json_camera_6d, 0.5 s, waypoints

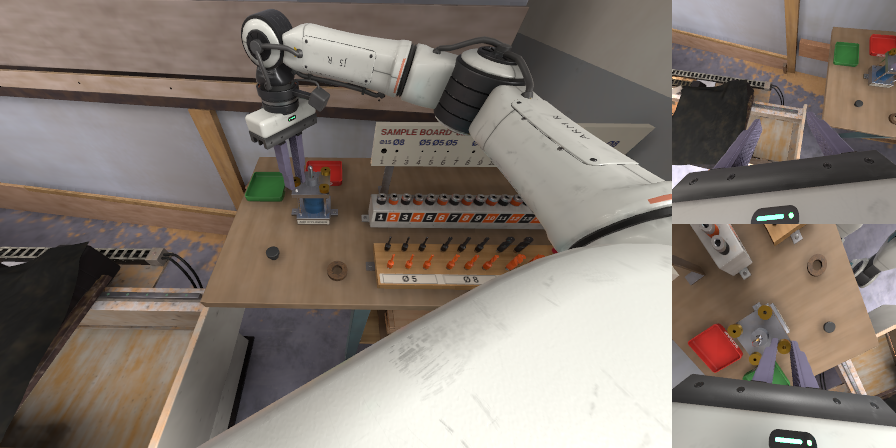R -97 -103 526, 0 64 77, -64 59 -49, 23. L -447 10 206, -14 19 97, 96 -23 18, 85. Base. Head -26 50. Camera 489, 0 -64 -77
{"right": {"position": [-0.097, -0.103, 0.526], "rotation": [0.771, 0.487, -0.410, -0.636, 0.593, -0.493], "gripper": 0.023}, "left": {"position": [-0.447, 0.010, 0.206], "rotation": [-0.253, -0.956, 0.147, 0.957, -0.226, 0.181], "gripper": 0.085}, "base": [0.000, 0.000, 0.000], "head": [-0.462, 0.874]}

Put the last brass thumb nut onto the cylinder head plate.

{"right": {"position": [-0.097, -0.094, 0.535], "rotation": [0.771, 0.487, -0.411, -0.637, 0.592, -0.493], "gripper": 0.000}, "left": {"position": [-0.447, 0.010, 0.207], "rotation": [-0.253, -0.956, 0.147, 0.957, -0.226, 0.180], "gripper": 0.085}, "base": [0.000, 0.000, 0.001], "head": [-0.462, 0.873]}
